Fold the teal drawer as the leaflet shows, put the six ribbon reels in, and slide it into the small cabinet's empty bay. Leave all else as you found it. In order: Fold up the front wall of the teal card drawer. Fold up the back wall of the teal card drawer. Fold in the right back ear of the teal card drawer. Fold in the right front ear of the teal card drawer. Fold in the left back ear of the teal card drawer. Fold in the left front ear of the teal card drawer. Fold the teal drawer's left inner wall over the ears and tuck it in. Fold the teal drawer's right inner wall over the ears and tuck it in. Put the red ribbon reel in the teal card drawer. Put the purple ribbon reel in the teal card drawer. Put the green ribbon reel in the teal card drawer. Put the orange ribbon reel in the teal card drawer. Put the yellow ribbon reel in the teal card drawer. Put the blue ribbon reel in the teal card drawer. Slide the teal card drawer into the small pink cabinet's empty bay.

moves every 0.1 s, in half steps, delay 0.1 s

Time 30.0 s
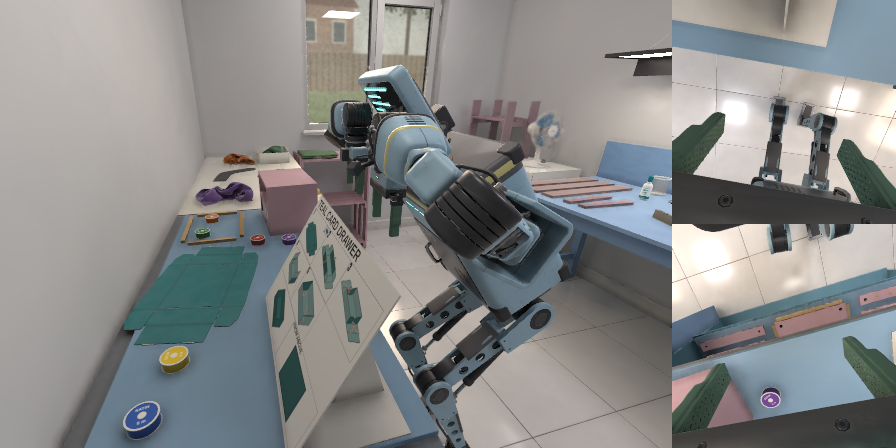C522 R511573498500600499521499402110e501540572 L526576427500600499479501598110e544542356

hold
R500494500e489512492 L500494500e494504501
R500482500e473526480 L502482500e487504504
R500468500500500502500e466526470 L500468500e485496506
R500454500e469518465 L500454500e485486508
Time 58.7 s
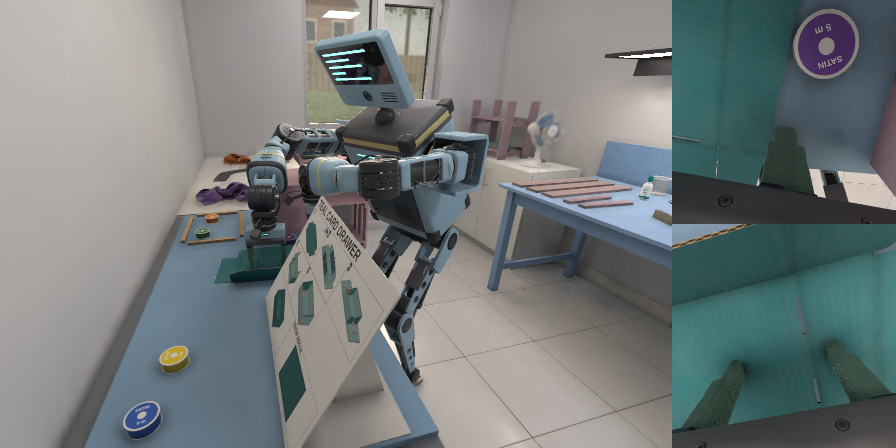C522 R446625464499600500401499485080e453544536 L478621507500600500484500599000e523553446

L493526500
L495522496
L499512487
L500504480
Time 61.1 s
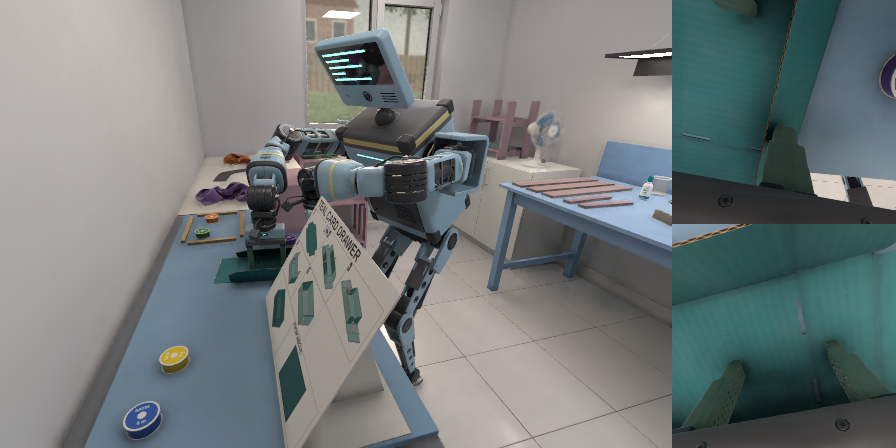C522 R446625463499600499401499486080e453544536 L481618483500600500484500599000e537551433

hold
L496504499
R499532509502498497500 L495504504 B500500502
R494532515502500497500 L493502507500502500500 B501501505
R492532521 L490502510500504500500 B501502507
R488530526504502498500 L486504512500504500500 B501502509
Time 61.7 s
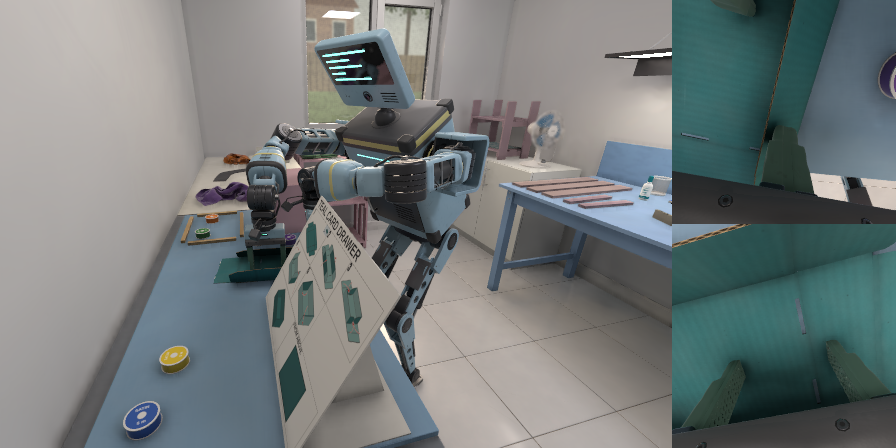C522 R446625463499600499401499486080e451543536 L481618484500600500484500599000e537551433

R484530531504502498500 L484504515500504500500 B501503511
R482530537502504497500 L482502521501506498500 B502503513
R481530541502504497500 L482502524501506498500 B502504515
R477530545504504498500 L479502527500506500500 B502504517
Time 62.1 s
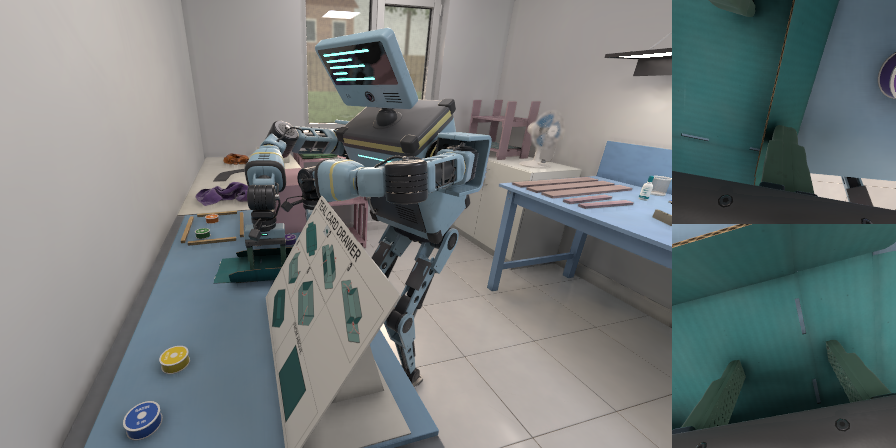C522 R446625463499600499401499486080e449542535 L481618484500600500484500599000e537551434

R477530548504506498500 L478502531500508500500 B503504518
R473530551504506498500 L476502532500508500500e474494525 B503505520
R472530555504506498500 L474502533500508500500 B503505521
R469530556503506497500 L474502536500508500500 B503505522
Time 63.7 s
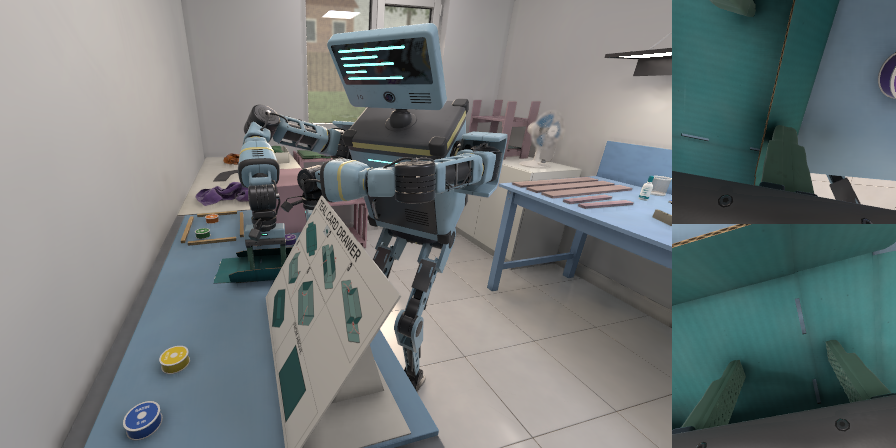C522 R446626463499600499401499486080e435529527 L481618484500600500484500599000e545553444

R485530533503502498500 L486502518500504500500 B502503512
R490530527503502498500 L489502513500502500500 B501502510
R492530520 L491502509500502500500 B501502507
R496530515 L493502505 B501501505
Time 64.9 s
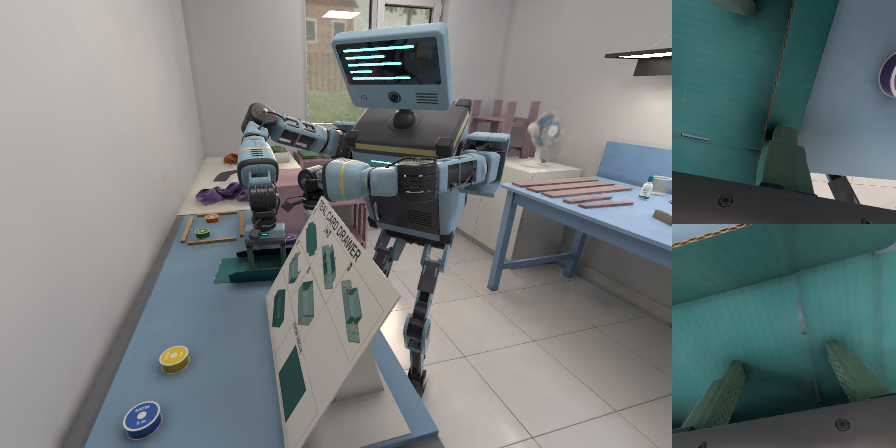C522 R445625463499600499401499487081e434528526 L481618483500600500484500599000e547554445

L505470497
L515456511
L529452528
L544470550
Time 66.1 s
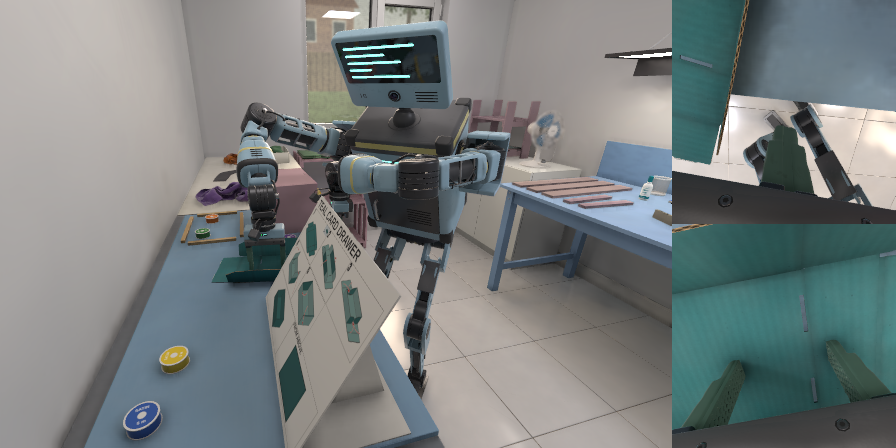C522 R445626463499600499401499486081e434527526 L500619503500600500485500599000e547553444

L513512452
L508500441
L497496436
L486490437
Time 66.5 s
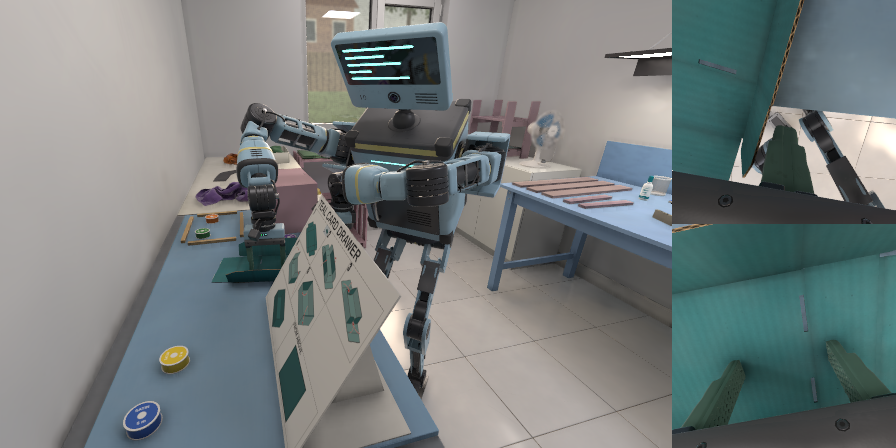C522 R445626463499600499401499486081e434528527 L502624493500600500485500599000e554554437

L475486442
L464484454
L456484467e490490510
L452498482e478496520
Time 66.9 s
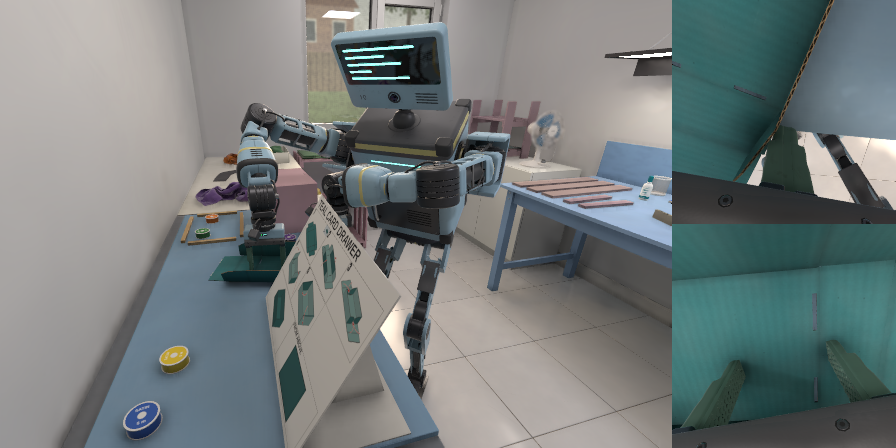C522 R445625463499600499401499486080e434528527 L497621482500600500485499599000e556553435

L448512492
L450518505
L456518513
L465516519
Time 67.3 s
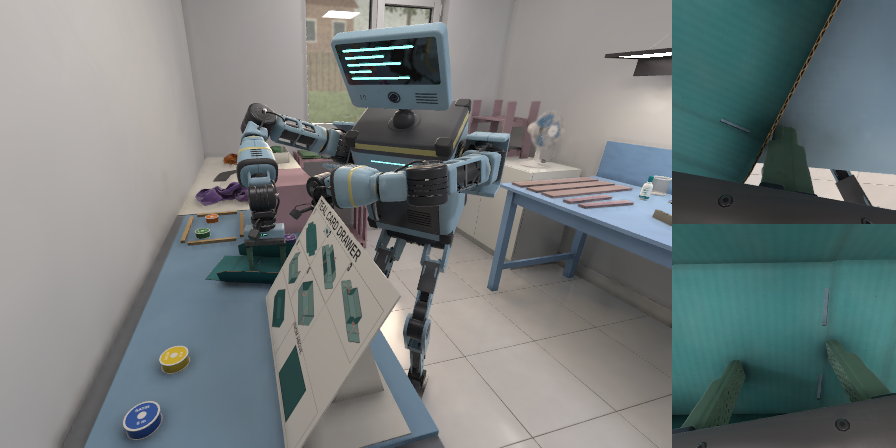C522 R445626463499600499401499486081e434528527 L486622480500600500485500599000e551555440

L474512518
L482508512
L489502505
L496500501e498508504
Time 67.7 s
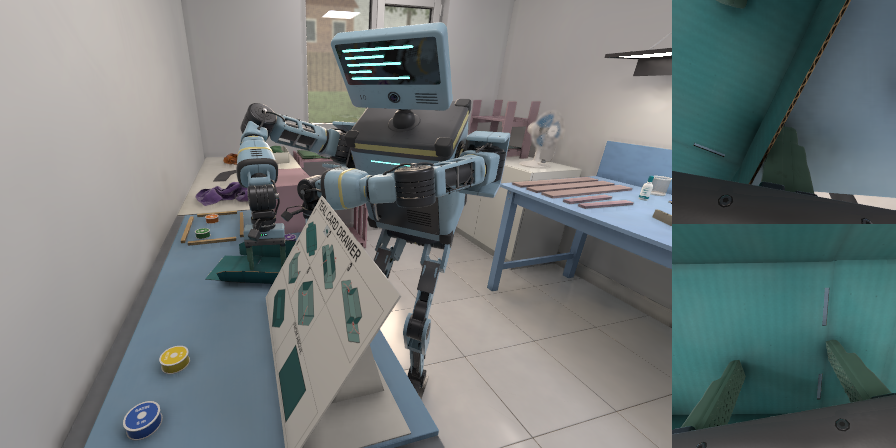C522 R445626463499600499401499486081e434528527 L480625484500600500485500599000e546557446

L497500499e500508500
hold
hold
hold
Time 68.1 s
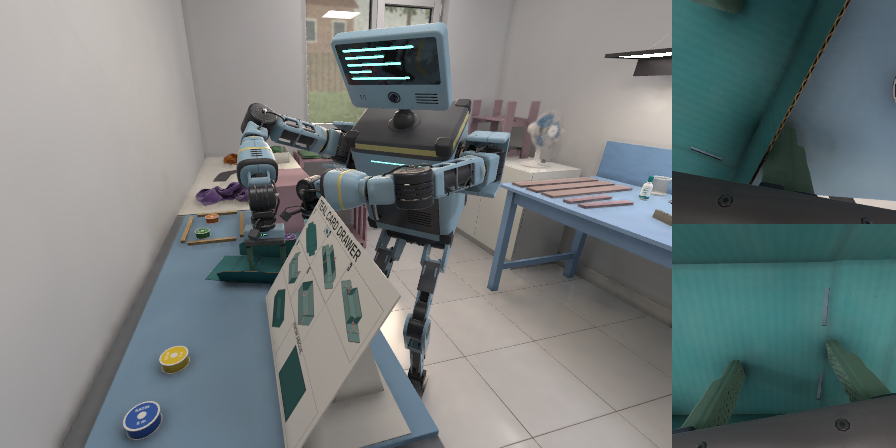C522 R445626463499600499401499486081e434528527 L479625484500600500485500599000e545558447

hold
L501500502
hold
hold
hold
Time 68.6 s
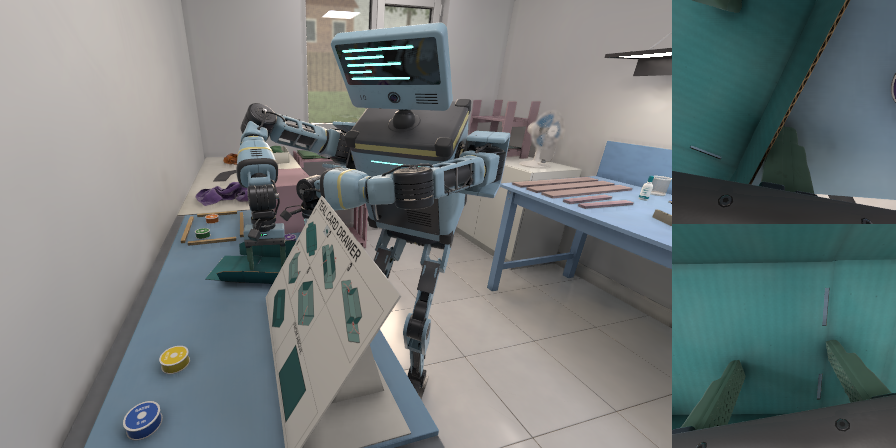C522 R445626463499600499401499486081e434528527 L479625484500600500485500599000e545558447

L503492486
L507482471
L512470450
L517462437
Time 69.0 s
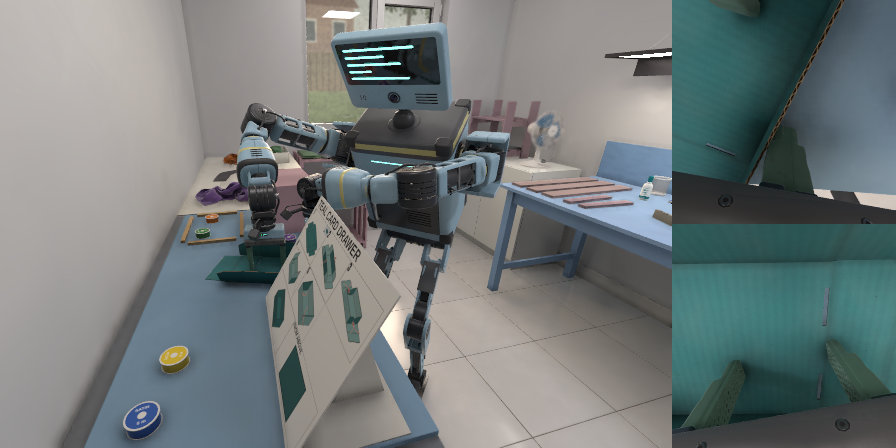C522 R445626463499600499401499486081e434528527 L481622480500600500485500599000e547557445

L529458429499500506500
L537458431498500511500
L546460432497500517500e575472439
L552466435497500517500e586472441
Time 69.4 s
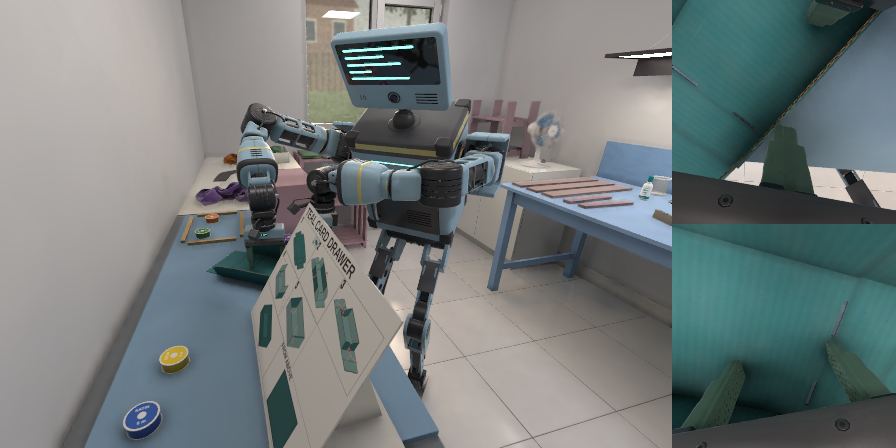C522 R445625463500600499401499486081e434528527 L489612463492600499485500599000e562551430

L557474434498500511500
L557486434
L561498434500500500500
L559506438
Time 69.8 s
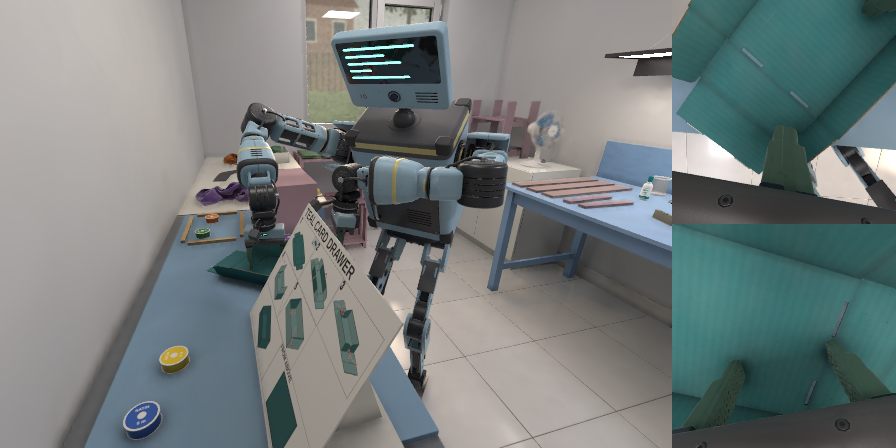C522 R445626463499600499401499486081e434527526 L500608450486599498485500599000e576549422

L546534454e554514480
L529560475e529526490
L513570494e508534497
L502562506
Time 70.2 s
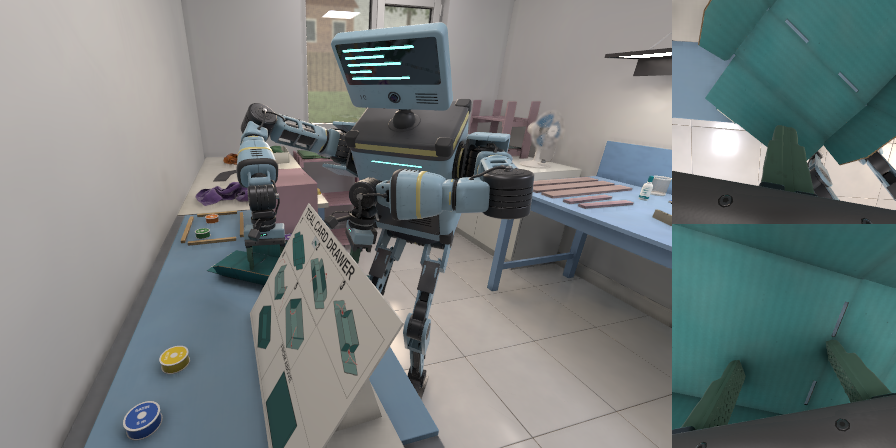C522 R445626463499600499401499486080e434528527 L510619442486599498485500599000e588554418

L500538529
L500512549
L490500560
L480496560
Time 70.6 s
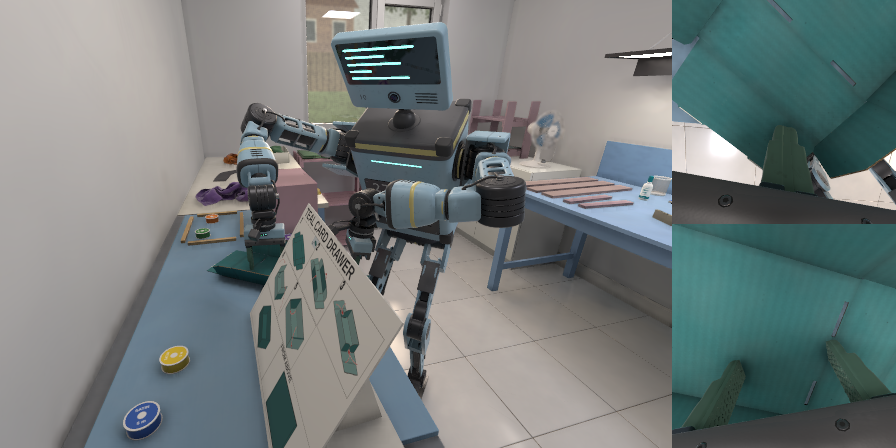C522 R445626463499600499401499486080e434528527 L509624450486599498485500599000e586557418

L470490555
L460484547e447490522
L452482533e447486525
L448484519
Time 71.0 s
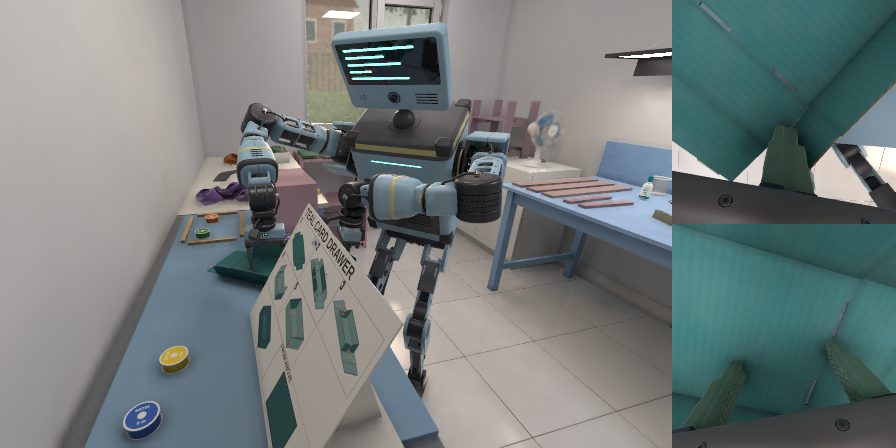C522 R445626463499600499401499486080e434528527 L502622461487599498485500599000e576557422

L447498505
L450512491
L455518480
L462518473
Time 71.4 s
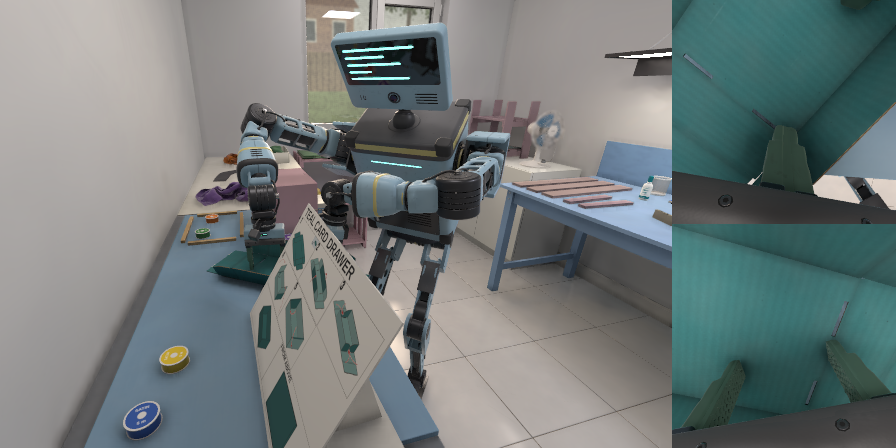C522 R445626463499600499401499486081e434528527 L489622460487599498485500599000e565558428

L472516470
L480512475
L486508483
L489502495
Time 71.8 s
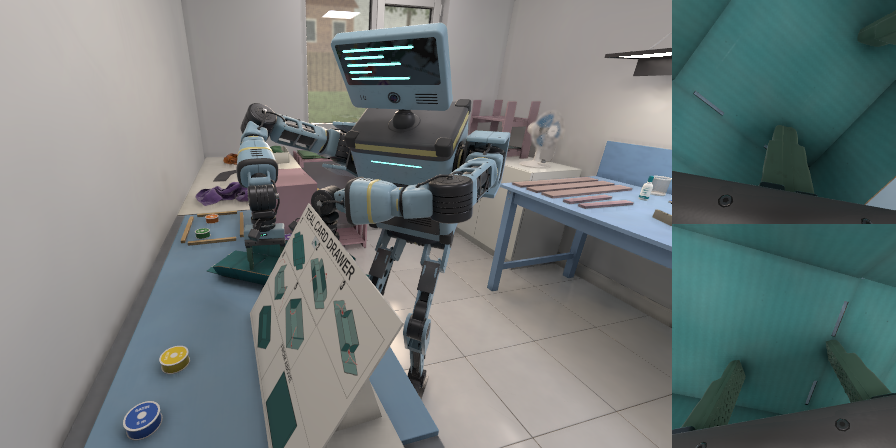C522 R445626463499600499401499486081e434528527 L485625455487599498485500599000e563560430

L491496516
L490492536
L485488549e476488519
L481486554498500501510e468486524
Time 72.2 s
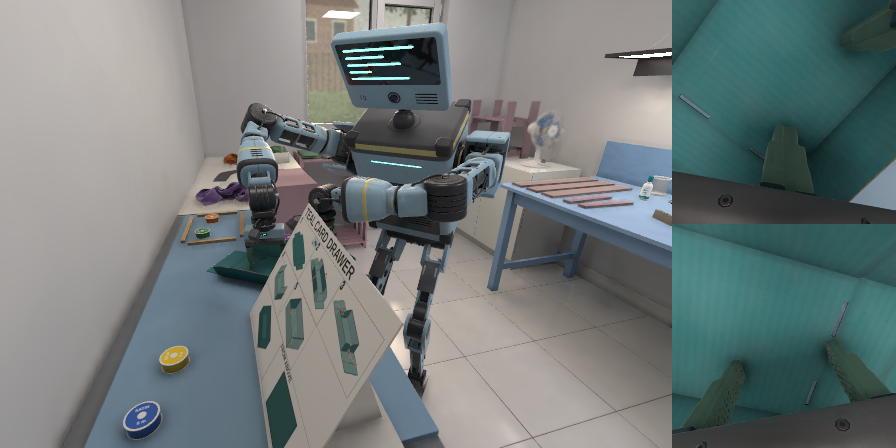C522 R445626463499600499401499486081e434528527 L483624460487599498485500599000e561560432

L483490546501500504500e478492517
L491498533500500507539
L501508516
L509520506501500502536
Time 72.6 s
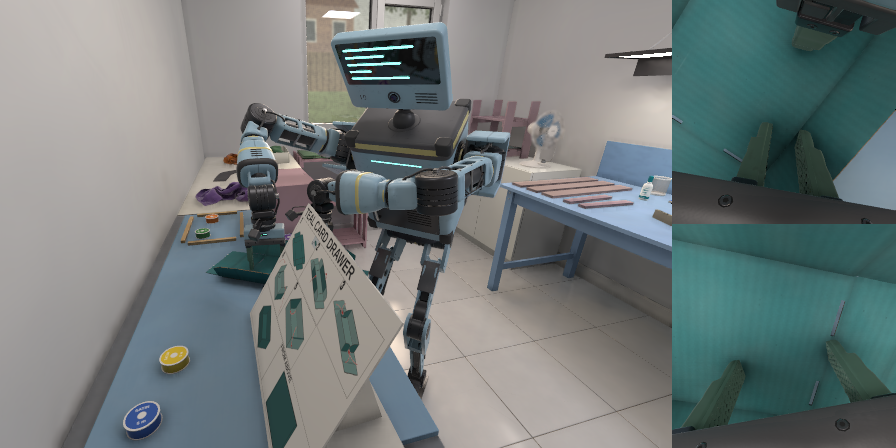C522 R445626463499600499401499486081e434528527 L480623469483598497485500599039e556558435

L508530502500500500500
L507534503
L506522501
L506522501
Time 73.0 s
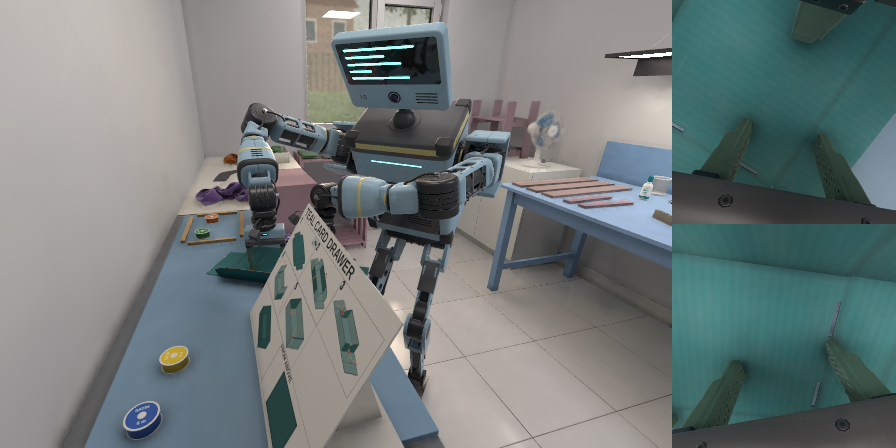C522 R445626463499600499401499486081e434528527 L481626469481598497484500599060e557560435

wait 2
R499494498
R497488499500502500500e494504509 L504520502
R493488497500514500500e489512512 L503508501
R489496498502526499500e486522512 L500492500502502496485
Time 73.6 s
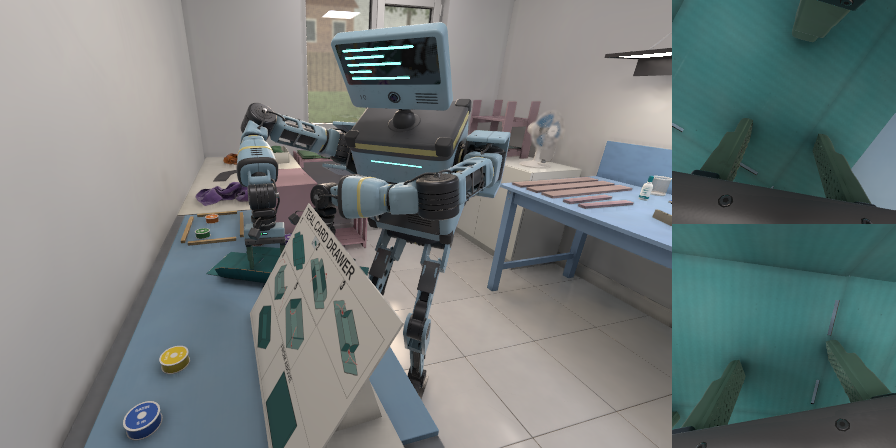C522 R445624463499600499401499488081e432529528 L481626469482598497485501599060e557560435

R486498497502530499500e486524512 L498472501
R486500500500530500500e488522511 L498456501500500500470
R487498499500532500500e490520510 L505454514499504498500
R488502501500530500500e490522510 L509458530501512494485
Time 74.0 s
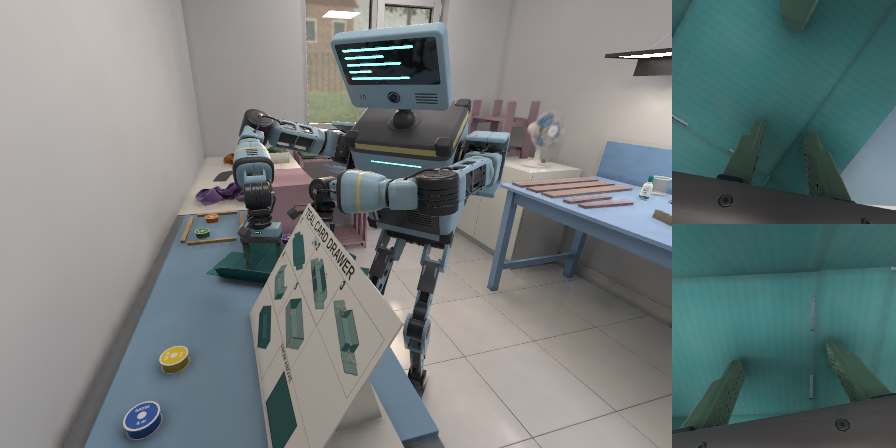C522 R442624463500600500401500511081e430534531 L481619470483599497485500599026e557555435

R493510500500516500500e492522506 L513476547500522490500
R497520499500504500500e494524502 L515494560500530486492
R500524500e496522498 L518502568499534484500
R498526501e494526502 L518504568499532484495
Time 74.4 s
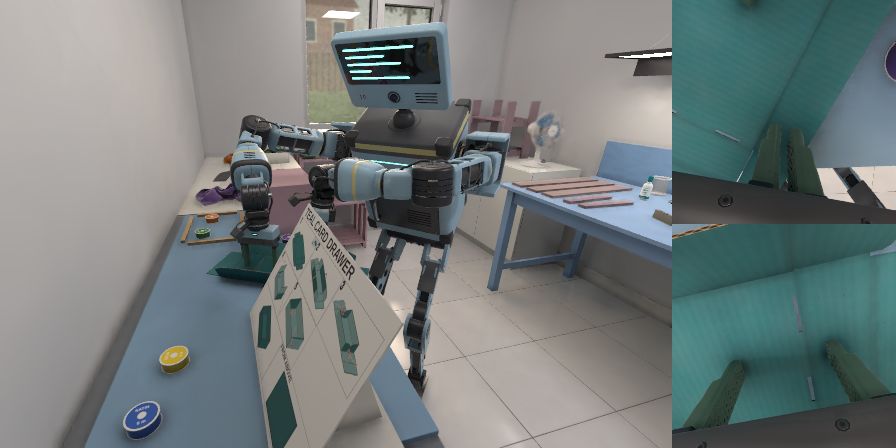C522 R441626463500600500402500522080e428538532 L484615481492600500504501600005e551554440

R498528501e496524498 L514504556501526487500
Re499514496 L509506538502518492500
L504504517
L499502503501502497500
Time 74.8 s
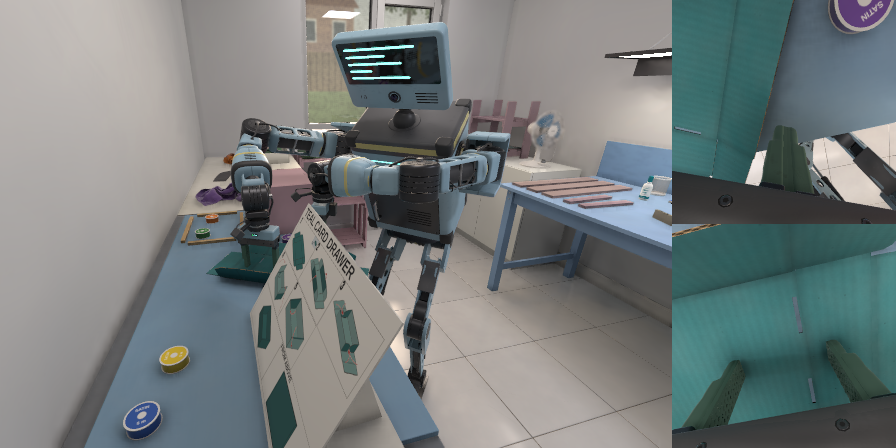C522 R441626463499600500402500522080e428539532 L487615492499600500521500598000e547554445

hold
L496500498500500500500
L495504496
L497516492
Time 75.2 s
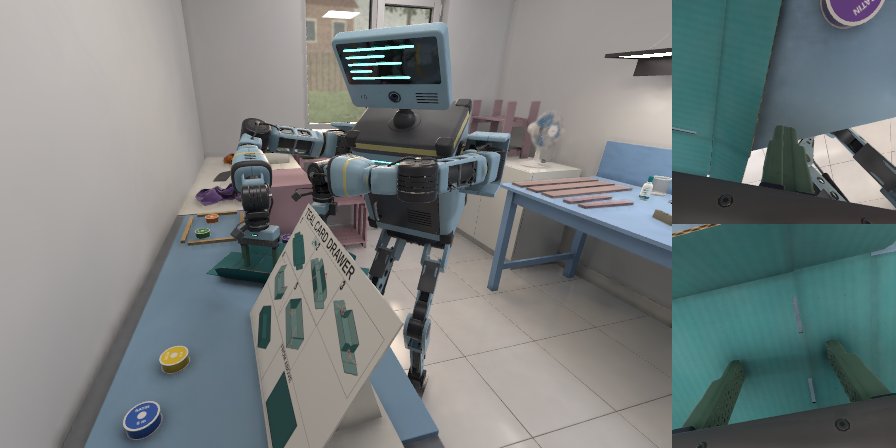C522 R441626463499600500402500522080e428539532 L487615493500600500522500598000e547554445

L497530485500502500500
L492532471
L490524461
L490500461
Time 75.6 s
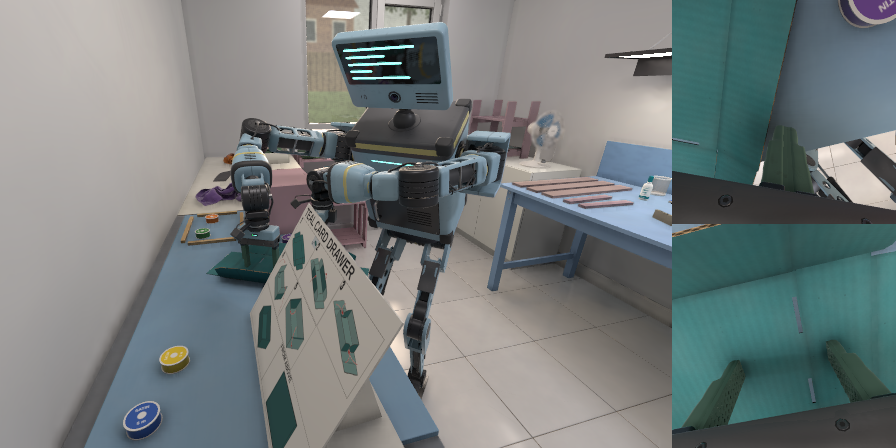C522 R441626463499600500402500522080e428539532 L487621488500600500523500597000e548557444

R499528503 L490480464
L487472460498500501500
L488476457
R502528506503498498500 L487484456
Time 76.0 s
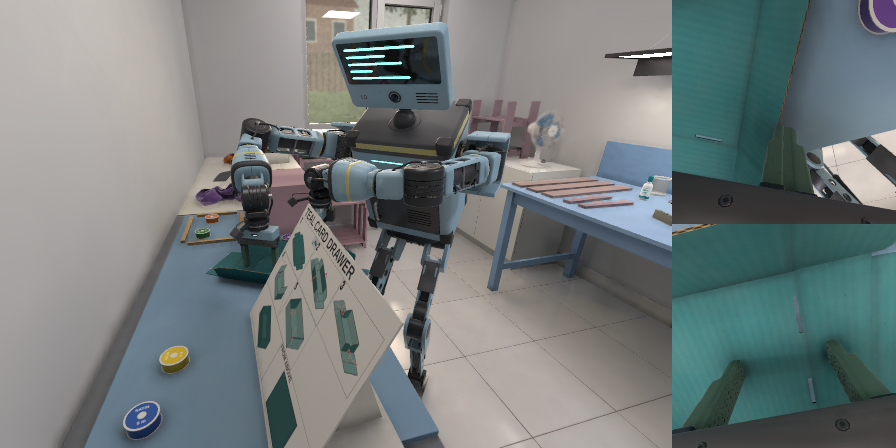C522 R441626462499600499403500523080e428539532 L485616482500600501523499597000e550555442

L487488460e507484493
L488492462
L488500462
L490510464
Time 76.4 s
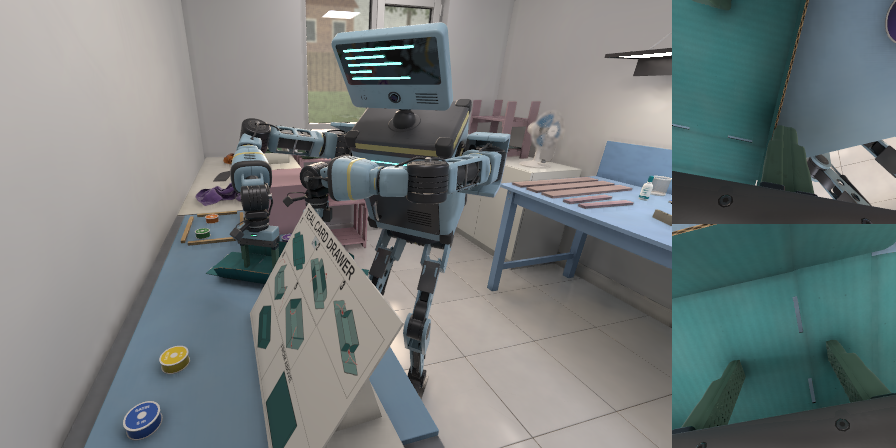C522 R441626462499600499403500523080e428539532 L483613473500600500523500597000e552553439

L491518470
L493522476
L495522482
L495516486
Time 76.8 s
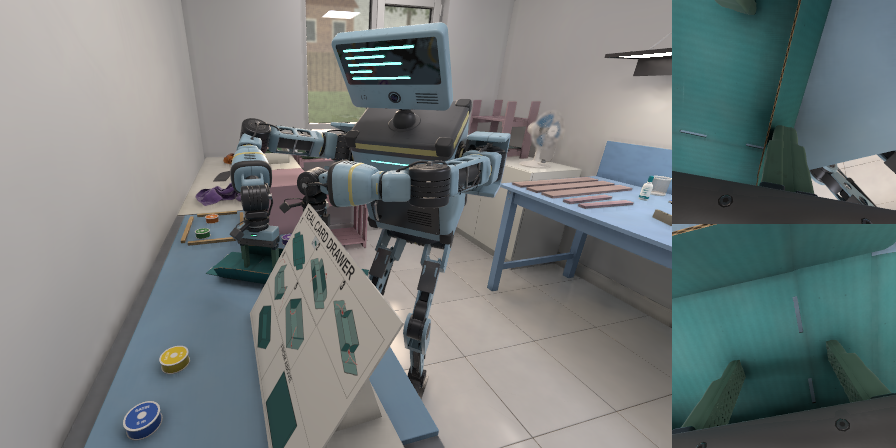C522 R441626462499600499403500523080e428539532 L482616468500600500523500597000e552555439

L497508492500500500520
L499488503
L501470509499500498528
L502472513
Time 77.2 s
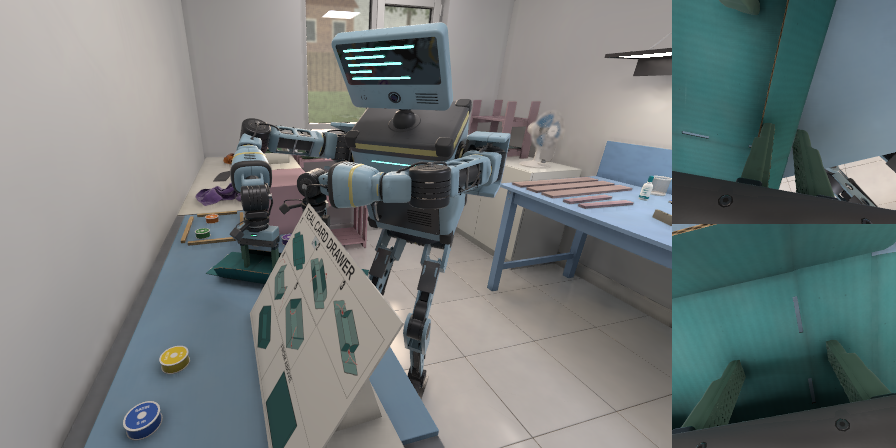C522 R441626462499600499403500523080e428539532 L482615468500600500523500597027e553555438

L501488519500500500492
L503512522
L502532521500500500488
L501540512e498514504
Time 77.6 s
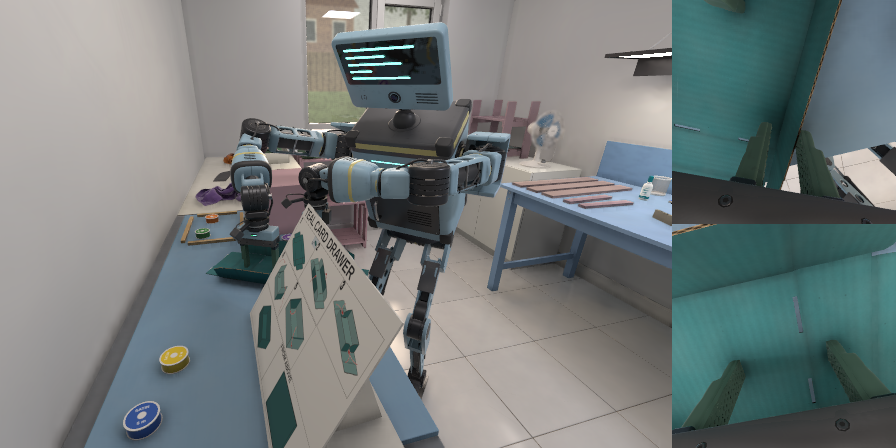C522 R441626462499600499403500523080e428539532 L483615472500600500523500597019e552554439

L499532503
L498518501
L497508499
hold
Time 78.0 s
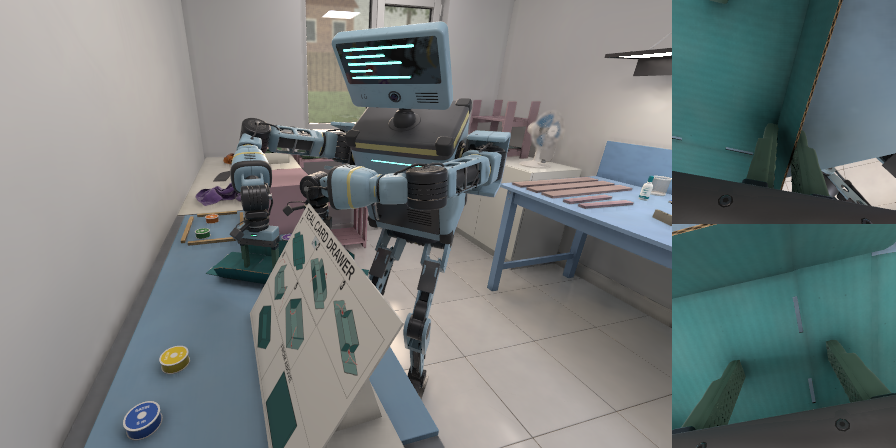C522 R441626462499600499403500523080e428539532 L483620473500600499523501597014e551556440

L498502497502500499486
hold
hold
hold
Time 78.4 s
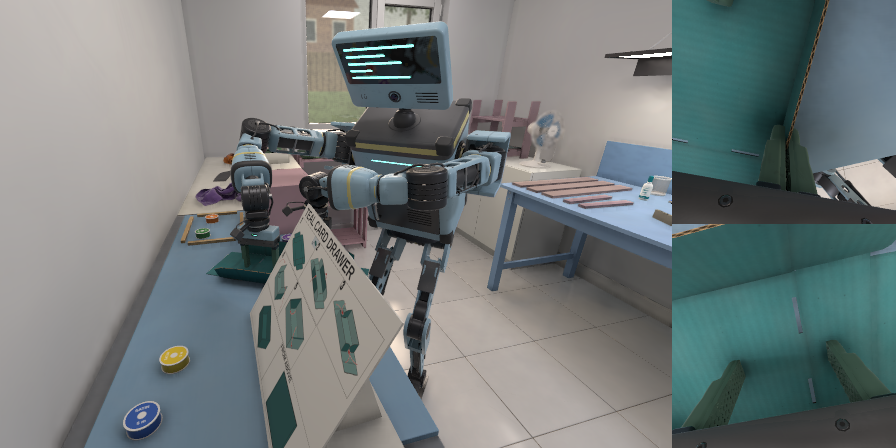C522 R441626462499600499403500522080e428539532 L483620473500600500523501597001e551556440

R501524504
R502508506502500499500
R502490506502502499500
R501488504 Le500514500
L501502502e500526500
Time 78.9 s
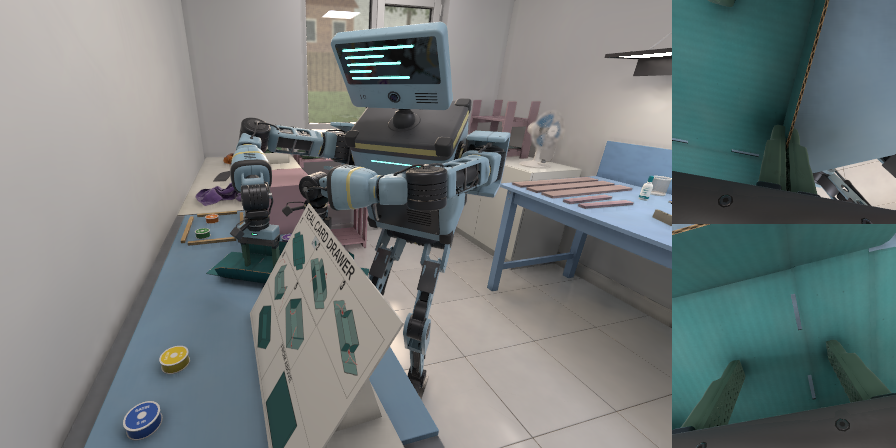C522 R441624463500600500403500523081e428539532 L483620473500600500523500597001e551556440

Le503534501
R502498499500498500500 L499502503500498500500
R502500499500494500500 L498502508500496500500
R501502502502490499500 L499502516500490500500
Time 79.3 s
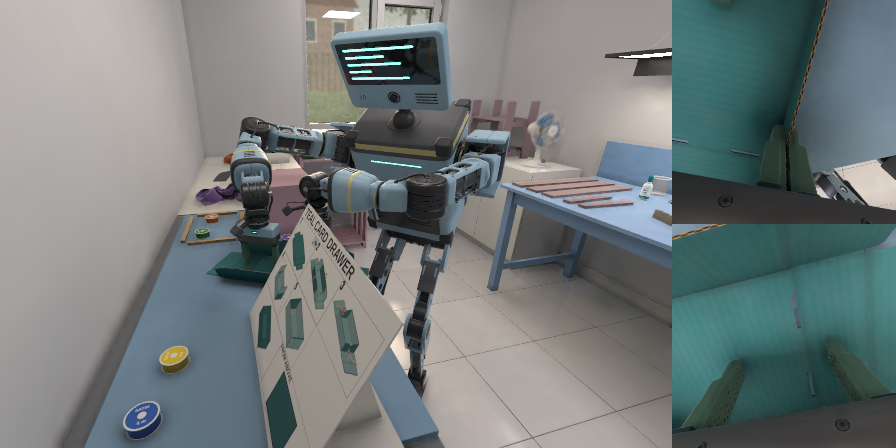C522 R441624463500600500402500522081e428538533 L483620473499600500522500598001e552562440

R502500503500486500500 L496502522502484499500
R502500503500482500500 L495502528502482499500
R502500503499478498500 L494502533500480500500
R504502502499476498500 L492502534500478500500
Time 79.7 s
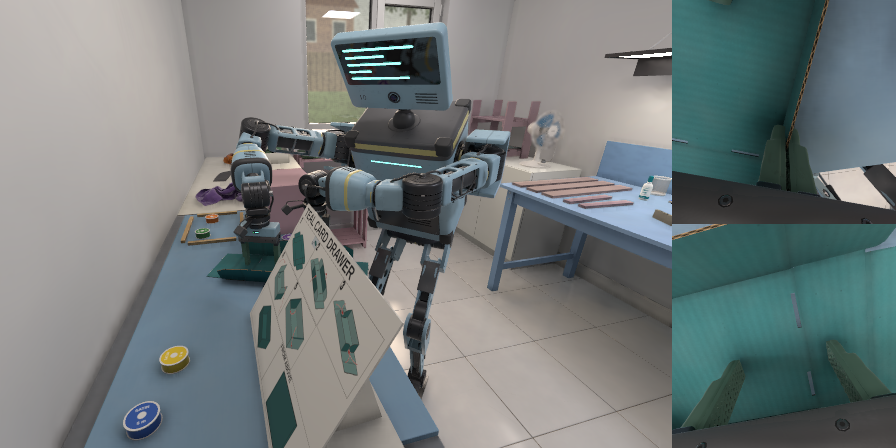C522 R442624464500600500401500510081e428539533 L482620478500600500510500599001e550562442

R505502504500478500500 L491502533502476499500
R507500503500480500500 L490502531502478499500
R506500501500482500500 L492502527500482500500
R504500502500486500500 L495502521499486498500
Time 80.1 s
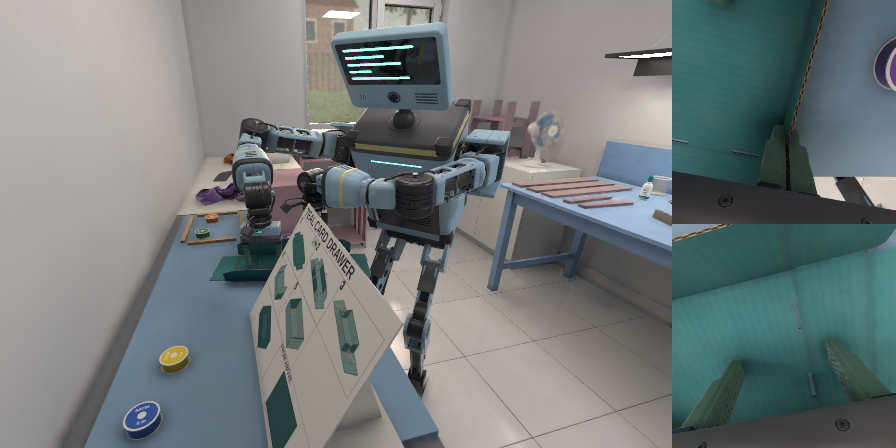C522 R443624464500600500400500492081e427539534 L480620486499600500491500600001e545563447

R504502502500490500500e502494496 L496502512500490500500e494512509
R503508501 L499502506502496499500e499516506
R502518499
R499526498500500500500
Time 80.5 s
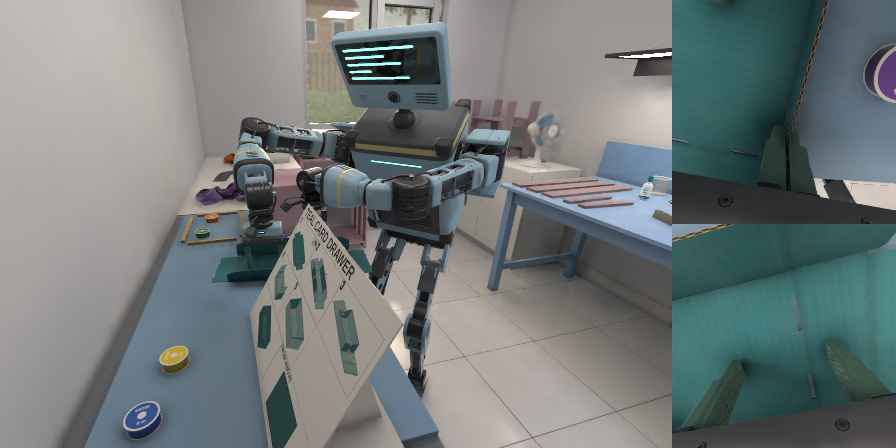C522 R444625464500600500401500487081e427538533 L479620488500600500487500599001e545565449

R500526500
R498530501
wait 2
L498502497500500500500
hold
